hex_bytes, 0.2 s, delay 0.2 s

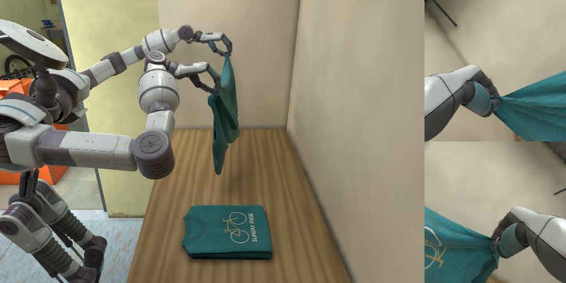R -2 451 1255, 59 81 -3, 81 -59 -4, 0, tips 22 53 151, 29 73 154, 6 72 154. L 72 446 1822, 57 82 -2, -82 57 4, 0, tips 24 -54 150, 30 -74 154, 6 -71 153. Base. Camera 994, -1 48 88, 100 1 0

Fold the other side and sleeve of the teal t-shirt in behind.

7FA76D95982C8397C9FFF8008008008008008008008008007FC8FA81D7FC7EC7E1FED800800800800800800800800800800800800
